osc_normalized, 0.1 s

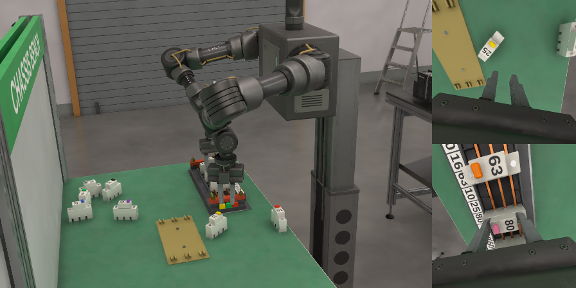R 323 -140 85, 0 0 -100, 100 7 0, 54. L 351 260 143, 0 0 -100, -94 33 0, 24. Base. Camera 601 1718 895, -14 -92 -35, -99 17 -4

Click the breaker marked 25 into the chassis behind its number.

[0.001, -0.003, 0.043, 0.000, 0.000, 0.000, -0.08, 0.007, -0.011, -0.010, 0.000, 0.000, 0.069, -0.12, 0.000, 0.000, 0.000]
